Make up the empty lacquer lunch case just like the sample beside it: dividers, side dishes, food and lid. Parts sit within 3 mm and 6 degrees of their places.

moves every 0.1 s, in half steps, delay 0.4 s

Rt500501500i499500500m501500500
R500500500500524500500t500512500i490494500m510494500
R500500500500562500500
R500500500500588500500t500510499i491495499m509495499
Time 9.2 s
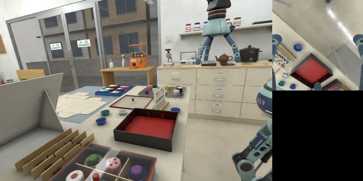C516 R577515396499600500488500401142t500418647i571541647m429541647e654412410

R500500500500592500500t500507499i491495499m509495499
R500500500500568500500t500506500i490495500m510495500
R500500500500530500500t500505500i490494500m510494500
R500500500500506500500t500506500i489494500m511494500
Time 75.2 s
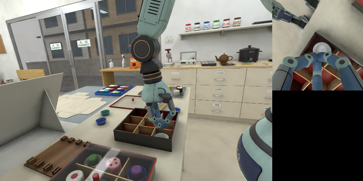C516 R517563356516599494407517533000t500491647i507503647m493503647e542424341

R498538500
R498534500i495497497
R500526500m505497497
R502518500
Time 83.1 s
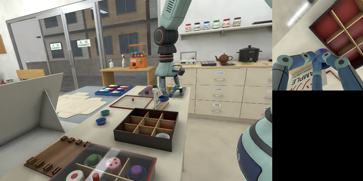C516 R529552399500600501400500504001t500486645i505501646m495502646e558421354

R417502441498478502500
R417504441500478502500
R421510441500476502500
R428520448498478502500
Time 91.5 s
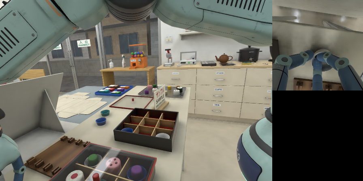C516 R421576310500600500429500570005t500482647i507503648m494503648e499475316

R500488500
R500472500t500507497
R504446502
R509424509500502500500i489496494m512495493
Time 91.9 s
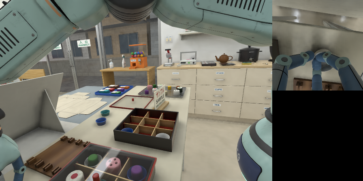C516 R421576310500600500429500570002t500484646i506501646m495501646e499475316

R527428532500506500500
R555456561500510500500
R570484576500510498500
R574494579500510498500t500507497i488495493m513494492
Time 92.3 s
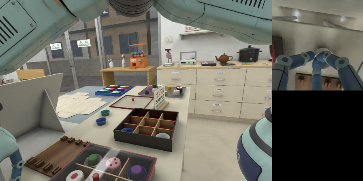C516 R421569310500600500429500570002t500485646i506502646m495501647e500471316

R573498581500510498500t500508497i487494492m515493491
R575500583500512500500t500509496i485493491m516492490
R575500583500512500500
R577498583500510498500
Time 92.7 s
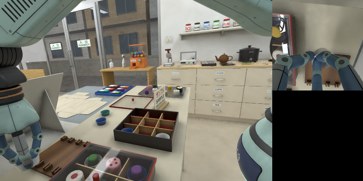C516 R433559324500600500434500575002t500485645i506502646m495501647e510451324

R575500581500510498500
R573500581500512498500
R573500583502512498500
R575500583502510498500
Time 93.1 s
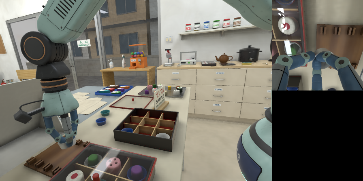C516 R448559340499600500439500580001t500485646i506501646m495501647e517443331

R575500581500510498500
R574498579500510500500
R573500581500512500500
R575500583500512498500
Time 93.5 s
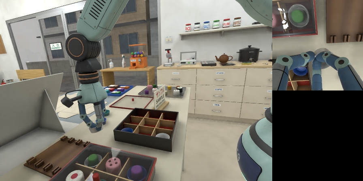C516 R464559358500600500446500584001t500485646i506501646m495501647e525437340

R573500581502510498500
R575500583502510500500
R566502570500510500500
R548504550500508498500
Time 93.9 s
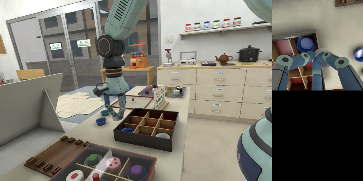C516 R480559376499600499453500588001t500485646i506501646m495501647e533433348

R527504530
R509502513
hold
hold
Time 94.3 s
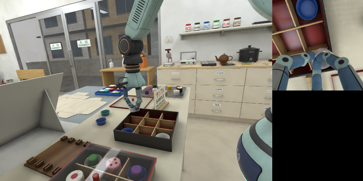C516 R496559393499600499460500592001t500485646i506501646m495501647e539431356

R500504500
R500520500
R500538500
R500548500
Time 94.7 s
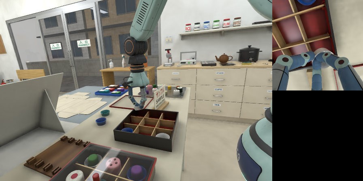C516 R500560397500600500462500592001t500485646i506501646m495501647e541431358

R500548500
R502538500
R502524500
R500510500
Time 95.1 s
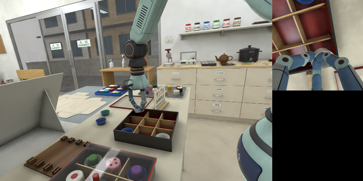C516 R500564397500600500462500592001t500485646i506501646m495501647e539434359

hold
hold
Rt500508497i487495493m514494492
Rt500495500i501503500m498504500
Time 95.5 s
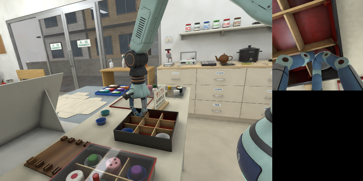C516 R500572397500600500462500592001t500485646i506501646m495501647e535438362

Rt500496499
Rt500496499m498503500
Rt500496499i500501500
Rt500496500
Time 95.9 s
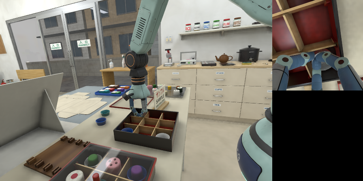C516 R500573397500600500462500592001t500485646i506501646m495500647e535439362

Rt500497501
Rt500499503m501500499
Rt500502502
Rt500503502
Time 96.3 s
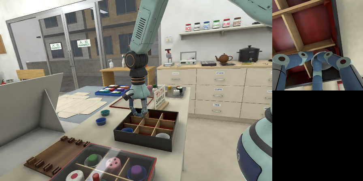C516 R500573397500600500462500592008t500481644i507504647m492504647e535439363

R500502500
hold
Rt500499500
Rt500497499
R500498502t500496499
R500478500t500496499
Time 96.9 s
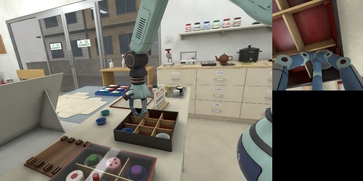C516 R500573397500600500462500592006t500483647i507504647m493504647e535439363

R498452500500502500500t500496499
R490430505500508500500t500499500
R475424512500518500500t500501501
R450442524500526500500
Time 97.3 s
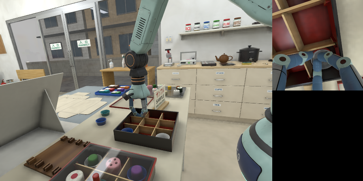C516 R500572397500600500462500592008t500480646i507504647m493504647e535439363

R429468532500532500500
R417488537500534500500
R414498539500534500500
R416500541500534500500
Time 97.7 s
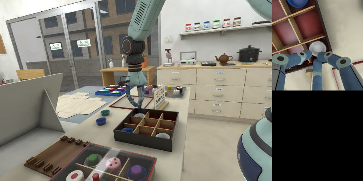C516 R496557399500600500471500596009t500479646i507504647m493504647e540432358

R416500539500534500500
R414502539502534500500
R416506539502534500500
R421518537502534502500
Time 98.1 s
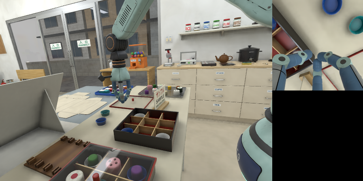C516 R478555407500600500496500600009t500479646i507504647m493504647e533440361

R431532532502532502500
R456544520502524502500
R483544509500514502500
R496528502500506502500
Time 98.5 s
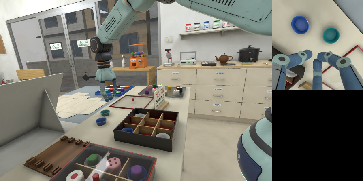C516 R459555416501600500522500598009t500479646i507504647m493504647e523455367

hold
hold
hold
R500518500
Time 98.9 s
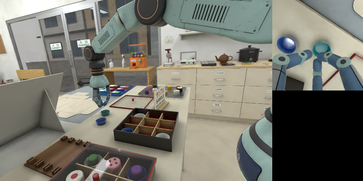C516 R452564419501600499537500593009t500479646i507504647m493504647e517471370

R500536500
R500542500
R500538500
R500530500
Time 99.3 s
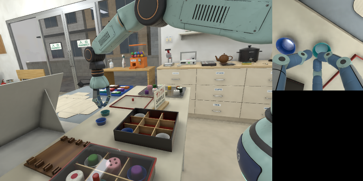C516 R451565419500600500537500593009t500479646i507504647m493504647e517471370

R500522500
R500512500
R500504500
hold
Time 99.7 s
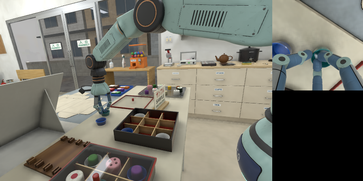C516 R452573419500600500537500593009t500479646i507504647m493504647e516476371

hold
Rt500505500i496498500m504498500
hold
Rt500501500i498499500m502499500
Rt500503498i494497496m506497496
Rt500507496i489494492m511494492
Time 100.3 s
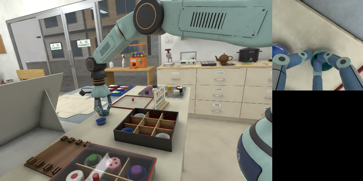C516 R452576419500600500537500593008t500480646i507504647m493504646e515478372

Rt500510495i486493490m514493490
hold
R498496500t500509496i486494491
R498482500
R500464500500502500500
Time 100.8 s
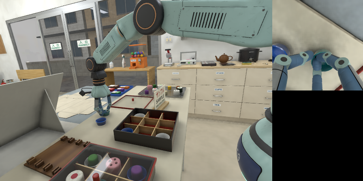C516 R452576419500600500537500593003t500483646i506502646m494502646e515478372

R508438495500506500500t500506497i488495493m512496493
R517420485500510500500t500504499i490496495m510497495
R543436464500520500500t500505498i490496494m510496494
R571468444500532498500t500506497i488495493m512495493
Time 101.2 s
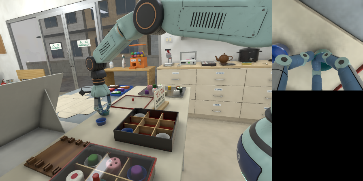C516 R451574419500600500537500593001t500485645i505501646m495501646e515477371

R584488433500536498500t500507497i487494492
R586496431500536500500t500508496i486494491m514494491
R586500431498536498500
R586500431498536498500
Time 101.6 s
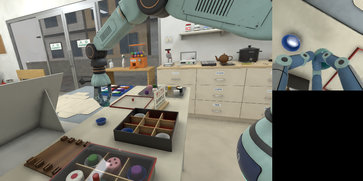C516 R456560415499600500545500589002t500485645i505501646m494501646e520461368

R586500431500536498500
R586498431500536498500
R586500431498536498500
R582500435498534498500
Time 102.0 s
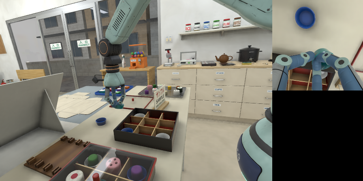C516 R475559400499600500568500573001t500485645i505501646m495501646e529442359

R565504447498526498500
R545506462498518498500t500506498i488495493m512495493
R524504482500510500500t500505498i489495494m511496494
R506502495i490496494m510496494
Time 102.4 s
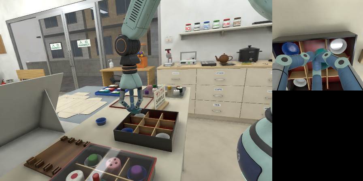C516 R494559385499600501586500552001t500485645i505501646m495501646e539429351

Rt500505498
R500500500498500498500
hold
hold
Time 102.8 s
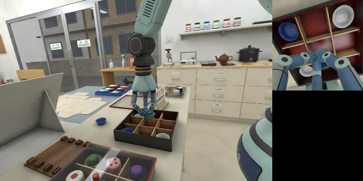C516 R505560377499600500592500538002t500485645i505502646m494501646e544425347

R498520500
R498540500
R498550500
R500548500
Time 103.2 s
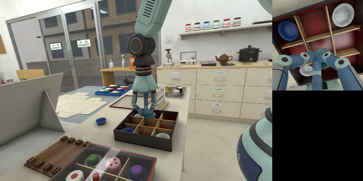C516 R505560376500600500593500538002t500485645i505502646m494501646e544425348

R500536500i489495494m511495494
R500522500t500506497i488495493m512495493
R500510500t500505498i490495494m511496494
hold
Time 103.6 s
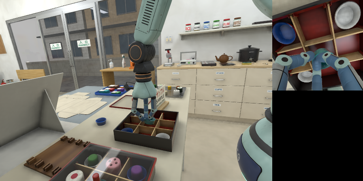C516 R505567376500600500593500538002t500485645i505502646m494501646e539429351

hold
Rt500495500i502503500m499503500
R500502500t500496499
Rt500496499
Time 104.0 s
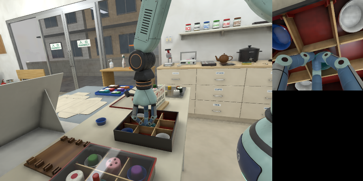C516 R505573377500600500593500538002t500485645i505501646m494501646e536432353

Rt500494500i500501500m500501500
Rt500493502
Rt500492503
R498500500t500494504
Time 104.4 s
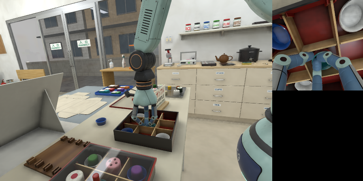C516 R505573376500600500593500538005t500483645i507503646m493503646e536432353

Rt500497503
Rt500498503
hold
hold
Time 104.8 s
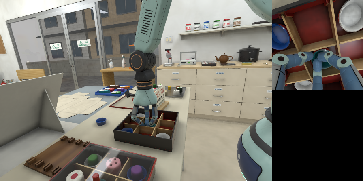C516 R505573377500600500593500538008t500481644i508504647m493504646e536432353

Rt500496502
R498500500t500495501
R498484500t500494500
R498460500t500495499
R488432503
R473418510t500501500
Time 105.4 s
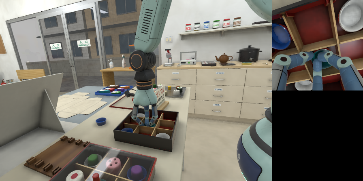C516 R505572376500600500593500538007t500482646i508504647m493504646e536432353

R448436522t500502501
R421466531500498500500
R407488536
R403498536
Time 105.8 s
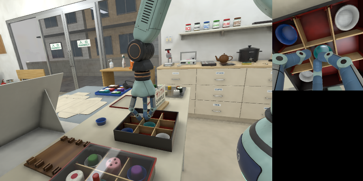C516 R503562377500600500593500538011t500477645i508504647m493504646e541428349

R405500536
R404500538
R404500538
R407502536
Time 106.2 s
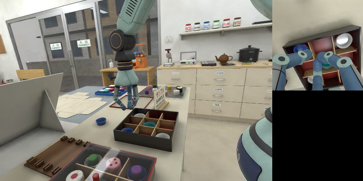C516 R486555384500600500592500539009t500479646i508504647m493504646e538429349

R409514534
R417530531
R444542521
R477548510
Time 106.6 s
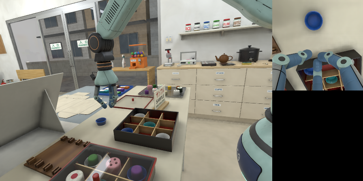C516 R465554392501600500592500539009t500479647i508504647m493504646e527441354

R496534502
R500512500
hold
hold
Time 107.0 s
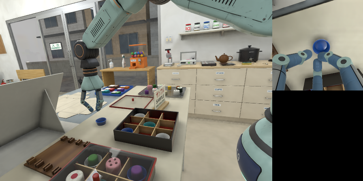C516 R450561397501600500592500539009t500479647i508504647m493504646e517457359

R502518500500498500500
R502536500
R500542500
R500538500
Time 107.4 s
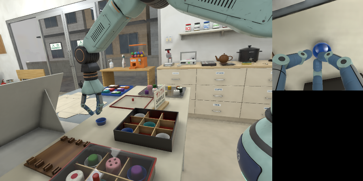C516 R450564397500600500592500539009t500479647i508504647m493504646e516460359

R500530500
R500524500
R500512500
R500504500
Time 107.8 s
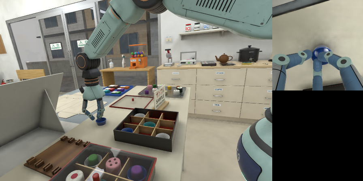C516 R450571397500600500592500539009t500479647i508504647m493504646e514463360

hold
hold
Rt500505500i496498500m504498500
hold
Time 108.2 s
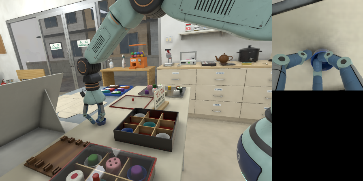C516 R450575397500600500592500539009t500479647i508504647m493504646e513466361

Rt500505500
Rt500502499i496498497m504498497
Rt500506497i491495494m509495494
Rt500509495i486492490m514493490
Rt500509495
R500496500t500506497i489495494m510495494
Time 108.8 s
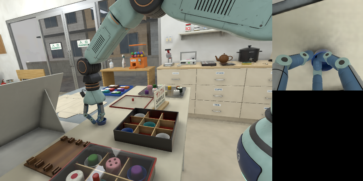C516 R450576397500600500592500539005t500483647i507504648m494503648e513466361

R498484500
R500466500
R506438499
R520422498
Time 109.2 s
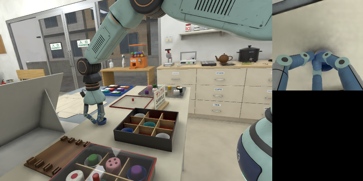C516 R450575397500600500592500539002t500485645i506502646m495502646e513466361

R553438493
R585466487m511495494
R602486485
R608496483500502498500t500507497i487495493m512495493
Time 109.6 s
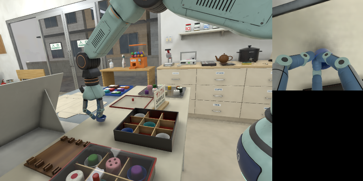C516 R450568397500600500592500539002t500485645i506501646m495501646e515461360

R606500481t500508496i486494491m514494491
R606500483t500509496i485493491m514493491
R608500483
R608500483t500507497i487494492m513494492
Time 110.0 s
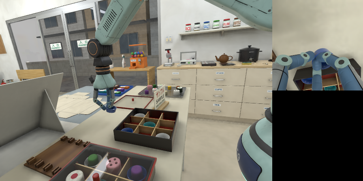C516 R467559395499600500592501540002t500485645i506502646m495501646e526444357

R608500483t500506497i488495493m512495493
R608498483t500507497i487494492m513494492
R606498483t500509496i485493491m514493491
R600500485t500507497i487494492m513494492
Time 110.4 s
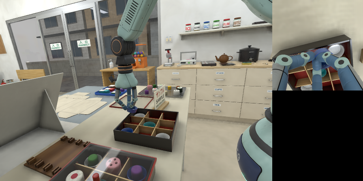C516 R490559391500600500592500539001t500485645i506501646m495501646e537432355

R581504487498502500500t500508496i485494491m514493491
R557508491
R528506496500500498500t500507497i487495492m512495493
R508502499t500505498i489496494m510496494
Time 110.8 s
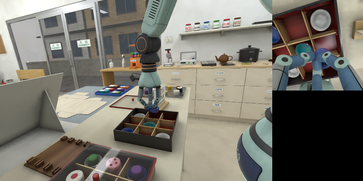C516 R514559388500600501592500539001t500485645i506501646m495501646e548424352

hold
hold
R500520500
R500540500
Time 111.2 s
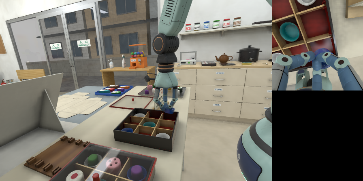C516 R527560386499600500592500538001t500485645i506502646m495501646e553421352

R498548500
R498548500
R500536500t500506497i488495493m511495493
R502522500i489495494m511495494
